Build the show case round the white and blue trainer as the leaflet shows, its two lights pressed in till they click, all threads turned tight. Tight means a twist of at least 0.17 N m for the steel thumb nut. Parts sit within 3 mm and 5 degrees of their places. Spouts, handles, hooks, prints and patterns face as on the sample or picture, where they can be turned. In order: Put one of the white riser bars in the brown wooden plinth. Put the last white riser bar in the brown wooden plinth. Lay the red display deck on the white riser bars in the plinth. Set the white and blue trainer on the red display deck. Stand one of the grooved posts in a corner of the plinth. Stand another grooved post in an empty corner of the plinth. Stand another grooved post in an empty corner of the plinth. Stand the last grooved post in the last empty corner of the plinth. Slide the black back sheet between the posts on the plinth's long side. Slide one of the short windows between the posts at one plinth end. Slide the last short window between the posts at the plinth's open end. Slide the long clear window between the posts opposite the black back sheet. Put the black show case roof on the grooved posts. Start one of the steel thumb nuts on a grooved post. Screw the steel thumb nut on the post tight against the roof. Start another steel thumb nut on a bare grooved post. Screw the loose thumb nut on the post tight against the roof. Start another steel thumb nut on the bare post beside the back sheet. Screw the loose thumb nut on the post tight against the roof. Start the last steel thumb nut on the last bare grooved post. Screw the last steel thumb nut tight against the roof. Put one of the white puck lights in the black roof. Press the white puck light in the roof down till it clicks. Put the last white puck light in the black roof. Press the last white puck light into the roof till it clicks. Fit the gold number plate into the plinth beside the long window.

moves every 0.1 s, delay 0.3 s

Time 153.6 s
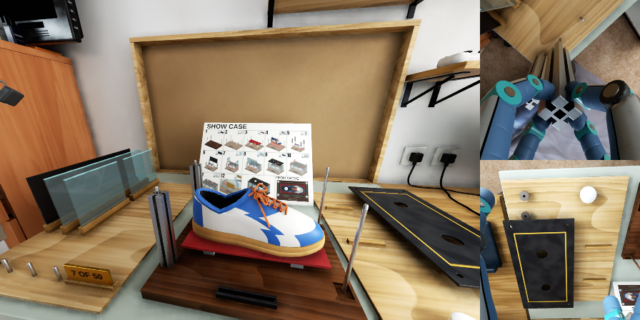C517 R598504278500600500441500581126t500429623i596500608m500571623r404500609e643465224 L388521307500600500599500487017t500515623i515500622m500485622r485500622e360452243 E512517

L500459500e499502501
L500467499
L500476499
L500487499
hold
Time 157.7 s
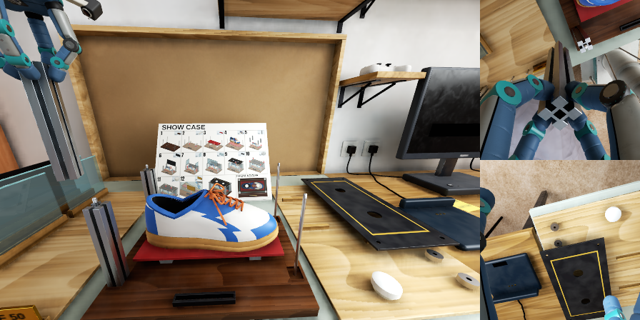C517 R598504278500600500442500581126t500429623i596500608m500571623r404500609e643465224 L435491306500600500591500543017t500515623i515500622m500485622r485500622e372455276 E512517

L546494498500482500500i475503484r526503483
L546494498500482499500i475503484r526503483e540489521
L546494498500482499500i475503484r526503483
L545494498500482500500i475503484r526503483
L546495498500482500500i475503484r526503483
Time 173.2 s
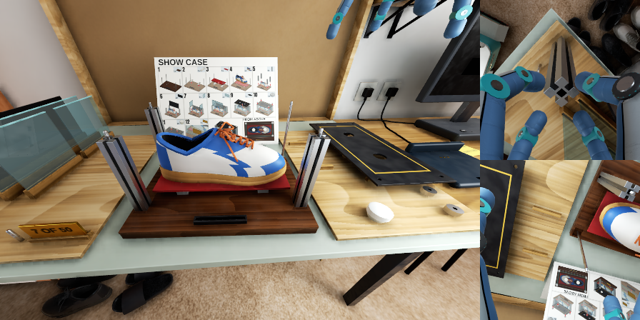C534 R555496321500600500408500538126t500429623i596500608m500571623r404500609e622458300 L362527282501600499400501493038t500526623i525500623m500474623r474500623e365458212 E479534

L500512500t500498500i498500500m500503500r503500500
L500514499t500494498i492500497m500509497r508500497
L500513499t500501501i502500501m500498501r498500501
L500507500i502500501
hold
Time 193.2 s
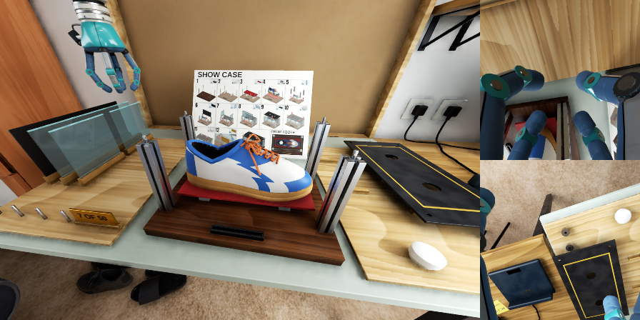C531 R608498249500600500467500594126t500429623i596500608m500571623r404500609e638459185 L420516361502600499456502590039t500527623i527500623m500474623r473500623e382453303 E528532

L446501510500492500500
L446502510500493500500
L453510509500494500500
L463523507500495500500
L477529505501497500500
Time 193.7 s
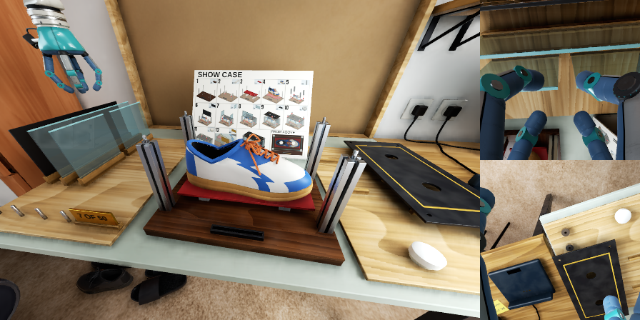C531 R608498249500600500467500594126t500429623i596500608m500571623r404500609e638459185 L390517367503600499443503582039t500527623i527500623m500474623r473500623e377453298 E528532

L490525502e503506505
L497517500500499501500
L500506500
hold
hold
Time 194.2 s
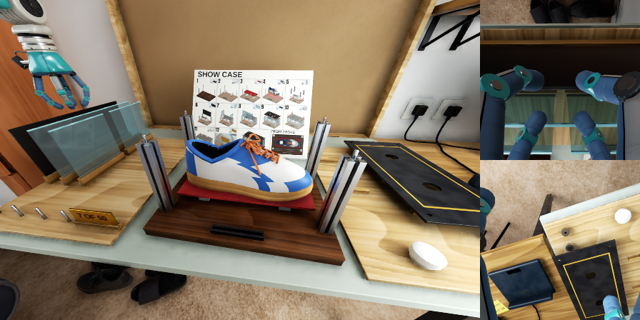C531 R608498249500600500467500594126t500429623i596500608m500571623r404500609e638459185 L376529370503600499438503579039t500527623i527500623m500474623r473500623e378458301 E528532

hold
L500507500500501500500t500494500i494500500m500506500r505500500
L500515500
L500517499t500494500i494500500m500506500r506500500
L499514499t500497499i495500499m500504499r504500499
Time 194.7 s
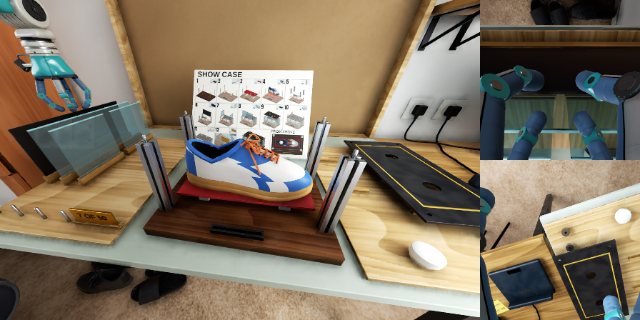C531 R608498249500600500467500594126t500429623i596500608m500571623r404500609e637459185 L376531370503600499438502578039t500526623i526500623m500474623r473500623e379458301 E528532

L499508499t500490496i486500494m500514494r514500494
Lt500499500i499500500m500501500r502500500
hold
Lt500500502i501500503m500499503r499500503
Lt500497501i497500501m500503501r503500501
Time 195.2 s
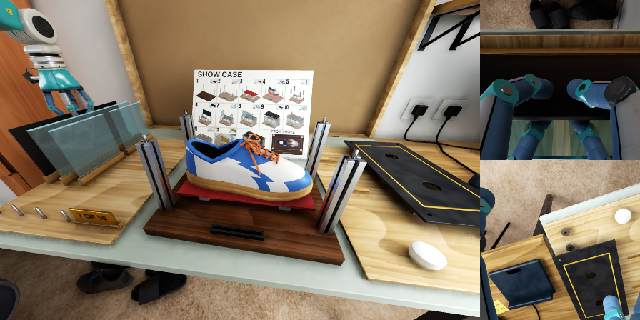C531 R608498249500600500467500594126t500429623i596500608m500571623r404500609e638459185 L376538370503600499438503579021t500517622i517500622m500483622r482500622e380461303 E528532

Lt500495500i495500500m500505500r505500500
Lt500495500i494500500m500506500r506500500
Lt500495500i494500500m500506500r506500500
Lt500495500i494500500m500506500r506500500
Lt500495499i493500499m500503499r506500499
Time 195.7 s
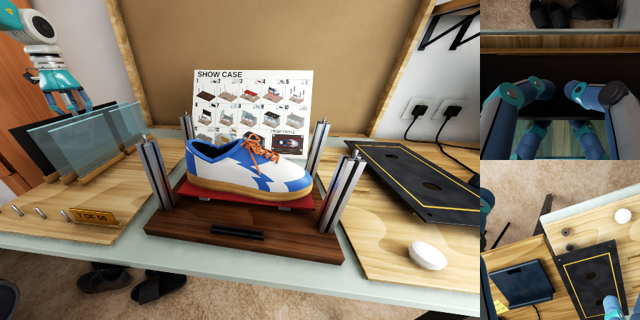C531 R608498249500600500467500594126t500429623i596500608m500571623r404500609e638459185 L376538370503600499438503579014t500514623i514500623m500486623r486500623e380461303 E528532

Lt500495497i492500495m500509495r508500495
Lt500487492i480500487m500521487r519500487
Lt500481486i472500477m500530477r528500478
Lt500480486i470500476m500530476r529500477
hold
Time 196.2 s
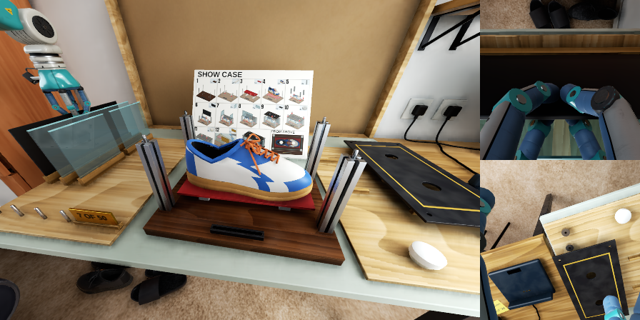C531 R608498249500600500467500594126t500429623i596500608m500571623r404500609e638459185 L376538370503600499438503579006t500509623i509500624m500490624r490500623e380461303 E528532

Li471500477
hold
hold
L500487499
L500475499
L500464499
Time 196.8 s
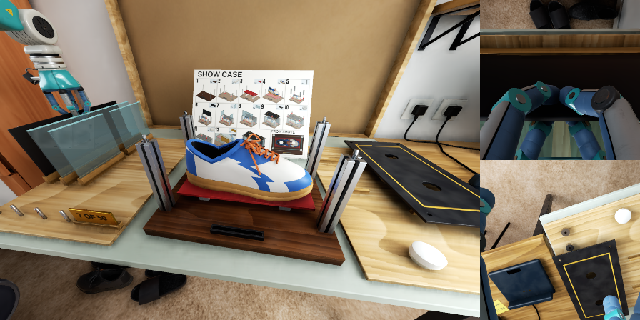C531 R608498249500600500467500594126t500429623i596500608m500571623r404500609e638459185 L376538370503600499438503579003t500508622i508500623m500492623r492500622e380461303 E528532

L500456499
L500454499
L500454499
L500454499
L499455499
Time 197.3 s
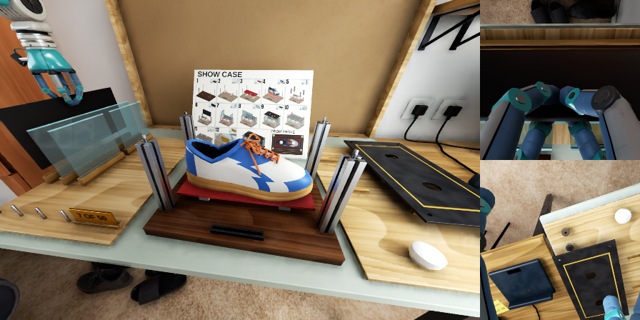C531 R608498249500600500467500594126t500429623i596500608m500571623r404500609e638459185 L376525370502600499438502579003t500508622i508500623m500492623r492500622e378457300 E528532

L501455499
L504456498500502500500
L515462496500505500500
L528469493500509500500
L541481490500513500500
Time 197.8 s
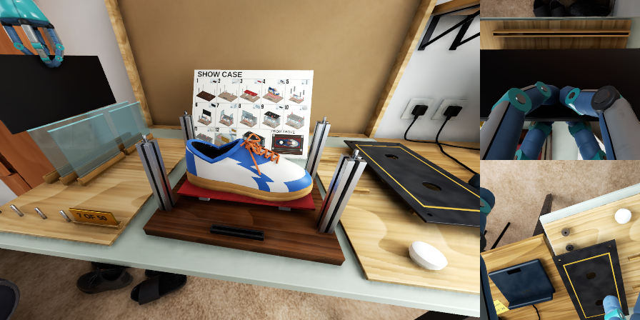C531 R608498249500600500467500594126t500429623i596500608m500571623r404500609e638459185 L376503370502600499438502579003t500508622i508500623m500492623r492500622e379452299 E528532

L549492489500516500500
L552498488500518500500
L552499488501518500500e503495501
L551498488501518500500
L550498488500518499500
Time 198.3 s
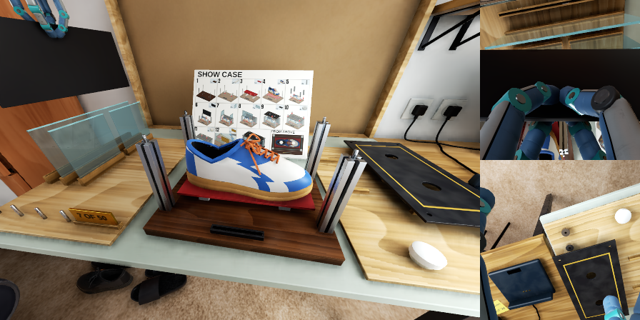C531 R608498249500600500467500594126t500429623i596500608m500571623r404500609e638459185 L394487366502600499455502589003t500508622i508500623m500492623r492500622e379449298 E528532

L550499488499518499500
L549499488500518500500
L548498488500518500500
L548497488500518500500
L549498488500518500500
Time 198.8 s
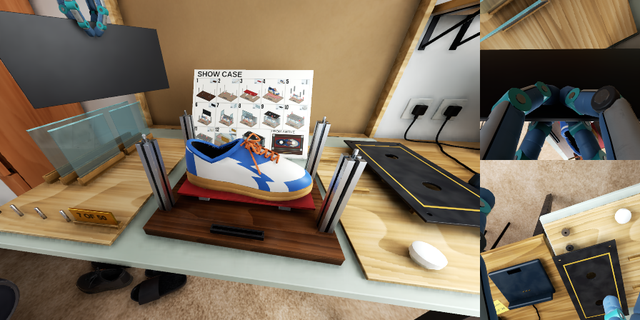C531 R608498249500600500467500594126t500429623i596500608m500571623r404500609e638459185 L422488360501600498488502599003t500508622i508500623m500492623r492500622e383447301 E528532

L548498488501517500500
L548498488501518500500
L548498488500518500500e528497517
L548499488500518500500m500529476r527500479e530496516
L550498488500518500500e534497516
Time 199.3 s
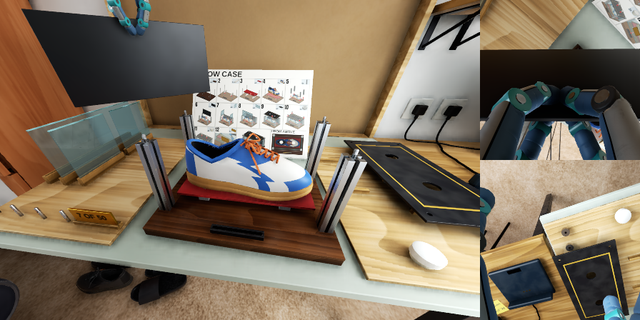C531 R608498249500600500467500594126t500429623i596500608m500571623r404500609e637459185 L449488354500600499522501597003t500508622i508500623m500492623r492500622e393447310 E528532

L550498487500517500500
L550498487500517500500
L550498488501518499500
L551498487501518499500
L549498487500516500500
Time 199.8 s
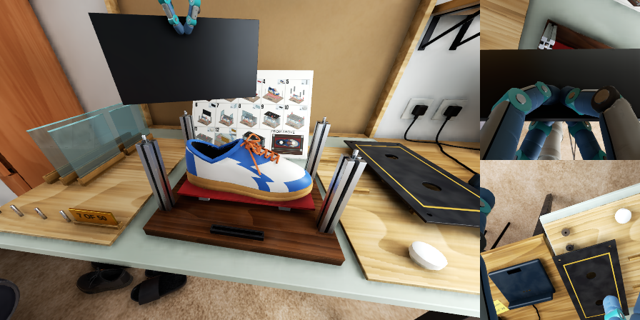C531 R608498249500600500467500594126t500429623i596500608m500571623r404500609e637459185 L476488348499600499554501584003t500508622i508500623m500492623r492500622e412446320 E528532

L545500488500515500500
L530506492501510500500
L514510496501505500500
L503507498
L500501499
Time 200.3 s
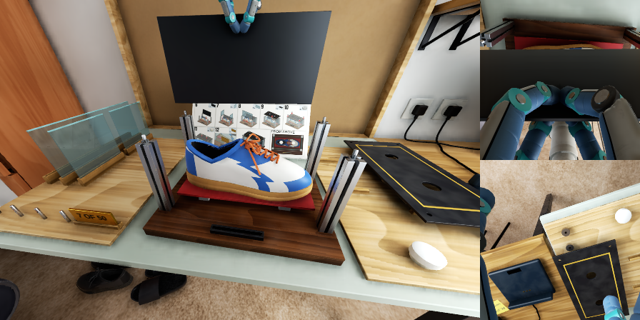C531 R608498249500600500467500594126t500429623i596500608m500571623r404500609e637459185 L504488342499600499578501562003t500508622i508500623m500492623r492500622e435446325 E528532

hold
hold
L497501500499500499500
L495504501498500499500
L496505501
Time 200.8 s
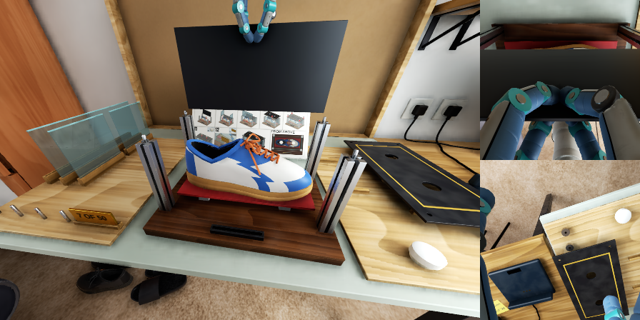C531 R608498249500600500467500594126t500429623i596500608m500571623r404500609e637459185 L508492341499600500581501558003t500508622i508500623m500492623r492500622e438448325 E528532

L499505500
hold
hold
hold
L499498498
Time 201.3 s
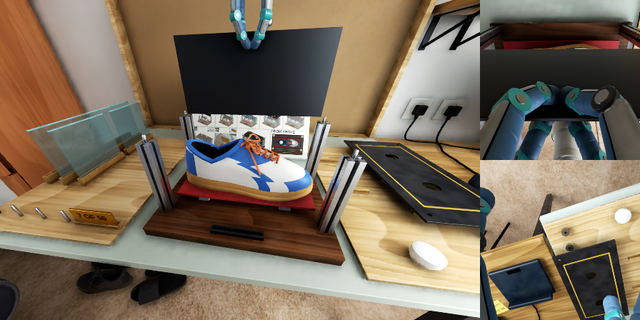C531 R608498249500600500467500594126t500429623i596500608m500571623r404500609e638459185 L506494341500600498581501558003t500508622i508500623m500492623r492500622e437450325 E528532

L499499498
L500501498
L500503498
L499503498
L499503499
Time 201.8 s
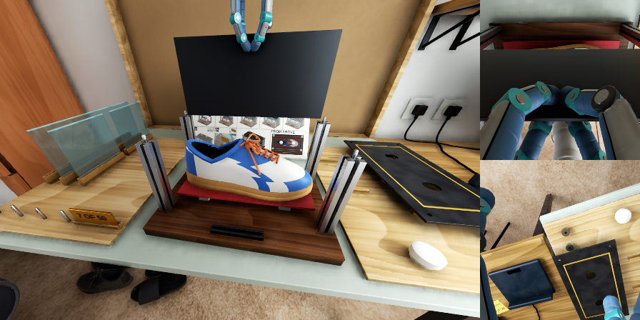C531 R608498249500600500467500594126t500429623i596500608m500571623r404500609e637459185 L506495341500600498581501558003t500508622i508500623m500492623r492500622e437450326 E528532

L500503499
L500503499
L500501499
Lt500482487i471499476r527499479
hold
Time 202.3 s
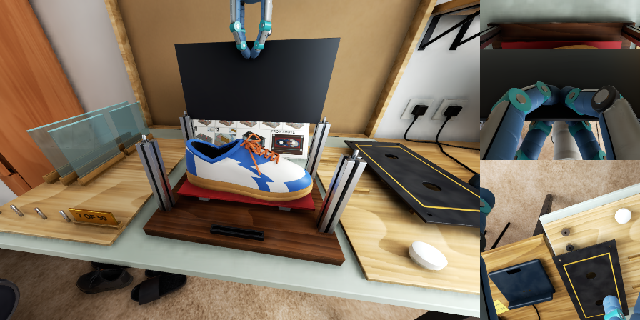C531 R608498249500600500467500594126t500429623i596500608m500571623r404500609e637459185 L506498341500600498581501558003t500508622i508500623m500492623r492500622e437451326 E528532

L499498499
hold
hold
L501505499
L502513499500500501500
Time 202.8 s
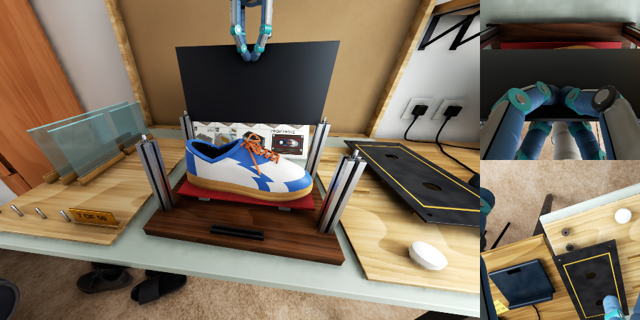C531 R608498249500600500467500594126t500429623i596500608m500571623r404500609e637459185 L506499341500600498581501558003t500508622i508500623m500492623r492500622e437452326 E528532

L501518499
L501521499
L500528499e500510502
L500534499
L500536500
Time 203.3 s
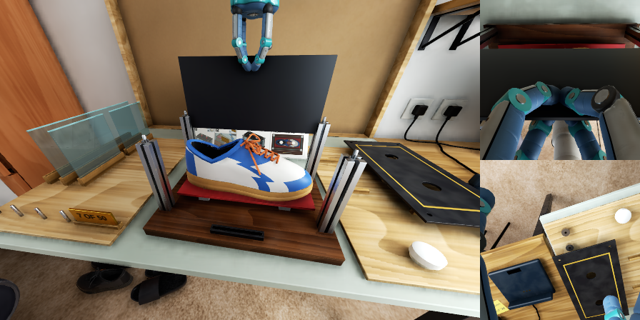C531 R608498249500600500467500594126t500429623i596500608m500571623r404500609e637459185 L507504341499600498581502558002t500508622i508500623m500492623r492500622e437454327 E528532

L500536500
L500531499
L500526499
L499518499
L499511499
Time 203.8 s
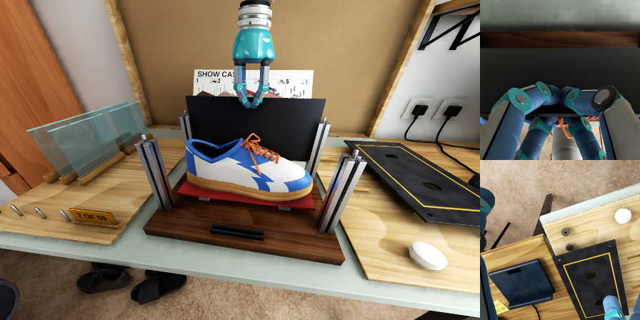C531 R608498249500600500467500594126t500429623i596500608m500571623r404500609e637459185 L507524341499600498581502558002t500507622i508500623m500492623r492500622e438462328 E528532

L500507499
L500506499
L499504499
hold
hold
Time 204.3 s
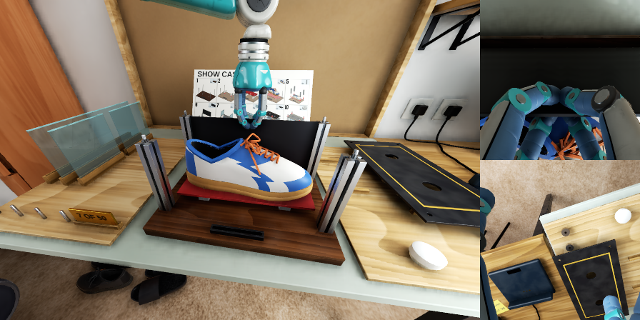C531 R608498249500600500467500594126t500429623i596500608m500571623r404500609e637459185 L507534341499600498581502558002t500507622i508500623m500492623r492500622e438468328 E528532

Lt500487492i477499483m501524483r521499486
Lt500495497i491500495m500509495r508500496
Lt500501500i501500500m500499500r499500500
Lt500502500i502500500m500498500r498500500
L499504499t500503500i503500500m500497500r497500500
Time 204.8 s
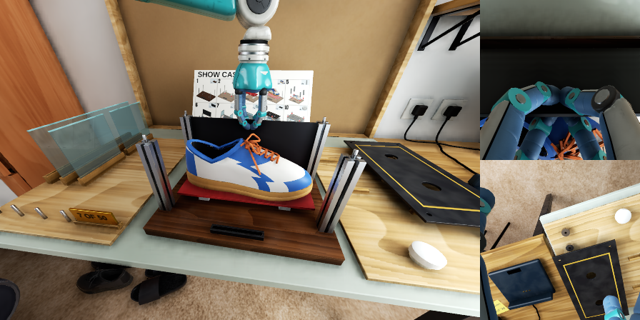C531 R608498249500600500467500594126t500429623i596500608m500571623r404500609e638459185 L507534341499600498581502558002t500508622i508500623m500492623r492500622e438468329 E528532

Lt500504500i504500500m500496500r496500500
hold
Lt500502500i503500500
Lm500498500r498500500
Li502500500m500498500
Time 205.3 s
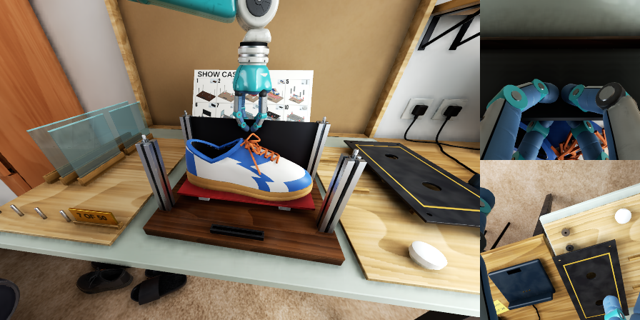C531 R608498249500600500467500594126t500429623i596500608m500571623r404500609e637459185 L507535341499600498581502558010t500512622i511500623m500488623r488500622e438468328 E528532

Lt500501501
Lt500502501r499500501
hold
L500497499t500505500i505500500m500495500r495500500
L500489499t500512500i512500500m500488500r488500500
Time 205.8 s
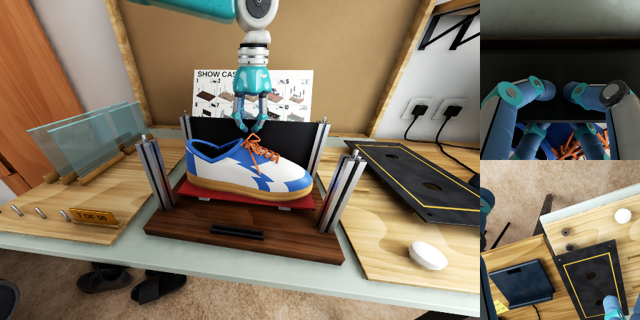C531 R608498249500600500467500594126t500429623i596500608m500571623r404500609e637459185 L507536341499600498581502558015t500514622i515500623m500485623r486500622e438469328 E528532

L500480500r489500500
L499469500
L498461500500499501500
L492459502500497501500
L485462505500494500500
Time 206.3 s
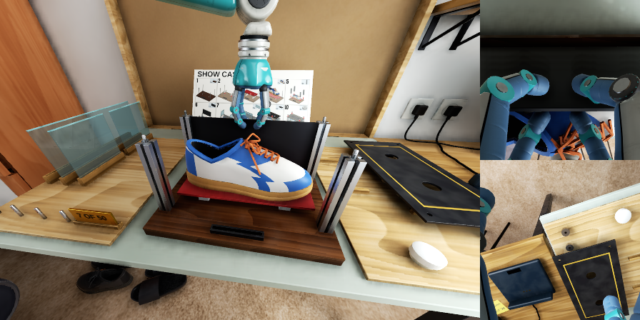C531 R608498249500600500467500594126t500429623i596500608m500571623r404500609e637459185 L507532341499600498581502558034t500525623i523500623m500477623r477500623e438467328 E528532

L472477511500489500500
L462491517500484500500
L458498519500482500500
L459500518500483500500
L460501518500483500500
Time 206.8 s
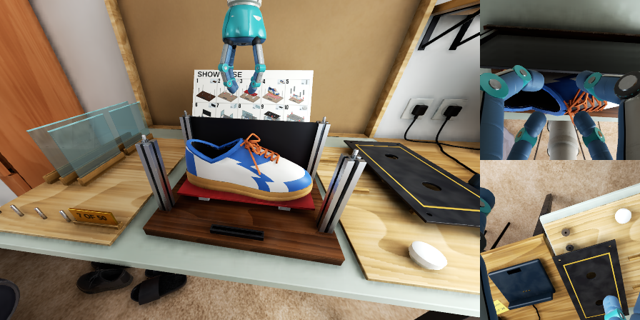C531 R608498249500600500467500594126t500429623i596500608m500571623r404500609e637459185 L500513344498600498575502566040t500527623i527500623m500473623r473500623e431458327 E528532

L461501518500482500500
L460501518500482500500e474496491
L461500517500482500500
L462500516500483500500
L462501516500483500500
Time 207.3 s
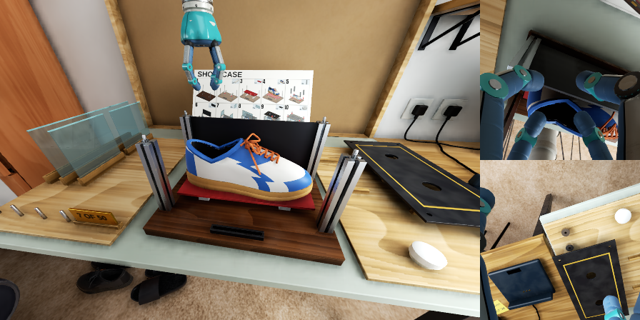C531 R608498249500600500467500594126t500429623i596500608m500571623r404500609e637459185 L478514354499600498548502587040t500527623i527500623m500473623r473500623e414457324 E528532

L463500517500482500500
L463500517500482500500
L462501516500483500500
L462501517500483500500
L462500517501482500500
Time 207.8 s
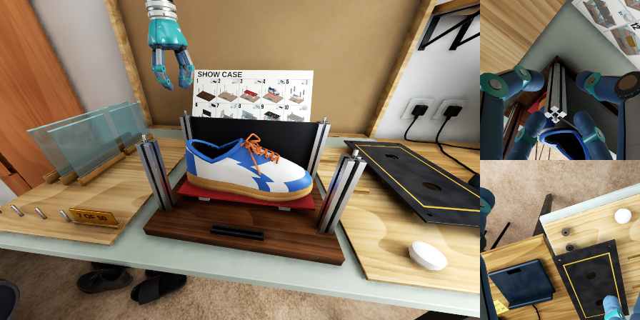C531 R608498249500600500467500594126t500429623i596500608m500571623r404500609e638459185 L457515364500600497516502599040t500527623i527500623m500473623r473500623e402456319 E528532

L462500517501482500500
L461501517500483500500
L461501517500483500500
L460500517500482500500
L460501517500482500500
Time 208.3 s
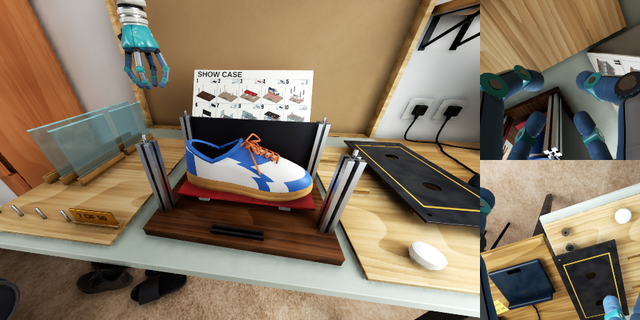C531 R608498249500600500467500594126t500429623i596500608m500571623r404500609e637459185 L438516373501600498485502599040t500527623i527500623m500473623r473500623e395457315 E528532

L459502518501483500500
L460506518501484500500
L468517514500486500500
L479528509500491500500
L489528504500496501500
